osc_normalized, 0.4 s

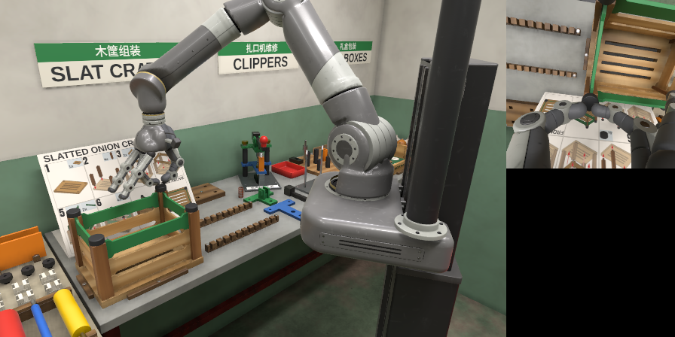R 600 -10 181, 0 0 -100, 44 90 0, 7, tips 0 -19 159, 30 124 157, 0 11 160, -30 125 157. Base. Camera 54 801 570, 29 -89 -34, -95 -31 0

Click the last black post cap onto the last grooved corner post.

[0.004, -0.001, -0.016, 0.000, 0.000, 0.000, 0.99, 0.000, 0.033, 0.004, 0.000, 0.000, 0.000, 0.000, -0.019, 0.001, 0.000, 0.000, 0.000, 0.000, 0.000, 0.000]
